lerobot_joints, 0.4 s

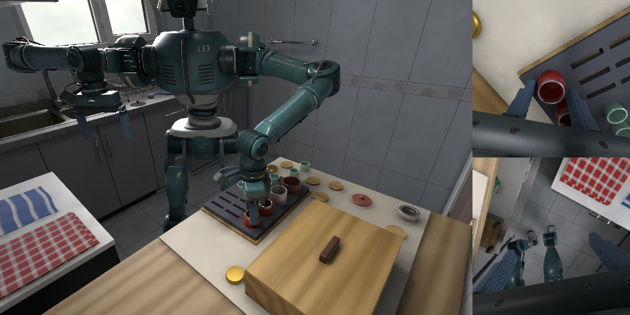R joints 105 55 -95 124 -79 91 -111, 368 -200 246, 0 0 -100, -1 -100 0, 110. L joints 86 41 -107 89 -92 70 -34, 496 219 66, -1 0 -100, -99 -13 1, 49. Torso joints 422. Base. Camera 1031 210 534, -87 -5 -48, -4 100 -3
{"right_j1.pos": 104.7, "right_j2.pos": 54.9, "right_j3.pos": -95.3, "right_j4.pos": 123.6, "right_j5.pos": -79.4, "right_j6.pos": 91.1, "right_j7.pos": -111.2, "right_grip.pos": 100, "left_j1.pos": 86.5, "left_j2.pos": 40.9, "left_j3.pos": -107.5, "left_j4.pos": 88.9, "left_j5.pos": -92.1, "left_j6.pos": 70.4, "left_j7.pos": -34.0, "left_grip.pos": 44, "t1.pos": 422.4, "forward.pos": 0.0, "left.pos": 0.0, "turn_left.pos": 0.0}

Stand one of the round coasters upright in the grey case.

{"right_j1.pos": 104.7, "right_j2.pos": 54.9, "right_j3.pos": -95.4, "right_j4.pos": 123.6, "right_j5.pos": -79.5, "right_j6.pos": 91.0, "right_j7.pos": -111.1, "right_grip.pos": 100, "left_j1.pos": 93.4, "left_j2.pos": 43.4, "left_j3.pos": -104.2, "left_j4.pos": 92.8, "left_j5.pos": -87.9, "left_j6.pos": 78.0, "left_j7.pos": -14.0, "left_grip.pos": 44, "t1.pos": 422.7, "forward.pos": -0.1, "left.pos": -0.2, "turn_left.pos": 0.0}
